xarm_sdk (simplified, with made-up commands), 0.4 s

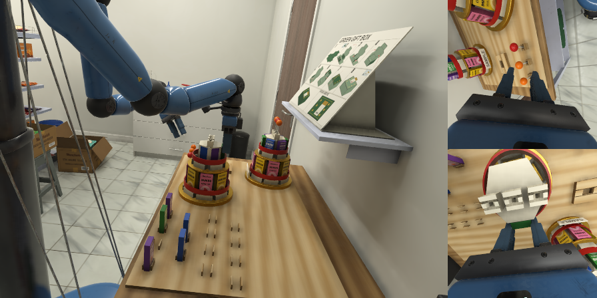R 543 104 199, 0 -1 -100, 19 98 -1, 35. L 385 408 152, 46 -35 -81, -59 56 -58, 36. Base. Camera 339 -821 523, 20 92 -33, 98 -17 11
right.set_servo_cartesian([543.0, 103.8, 198.9, -179.5, 0.3, 168.9])
right.set_gripper_position(320)
left.set_servo_cartesian([384.6, 407.8, 151.5, -144.6, 2.9, -131.2])
left.set_gripper_position(323)
base.move(0.0, 0.0, 0.0)

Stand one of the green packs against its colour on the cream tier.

right.set_servo_cartesian([542.8, 103.5, 195.6, -179.5, 0.3, 168.9])
right.set_gripper_position(456)
left.set_servo_cartesian([384.4, 407.6, 151.7, -144.6, 2.9, -131.2])
base.move(-0.1, 0.1, 0.0)
